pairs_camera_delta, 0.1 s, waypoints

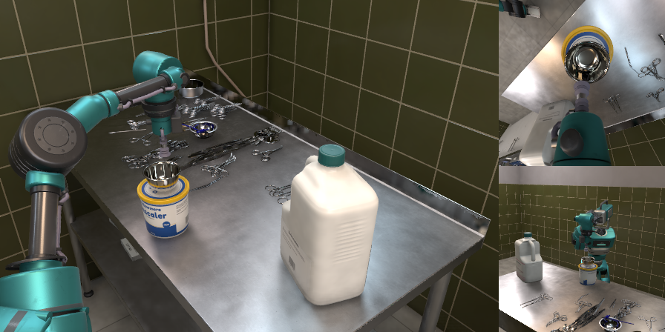R -180 -24 979, 0 86 50, -20 -49 85, 40. Camera 672, 0 -86 -50

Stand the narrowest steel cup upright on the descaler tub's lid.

position x=+38 y=-33 z=-51 rotation rx=+0.4 ry=+0.2 rz=+0.5
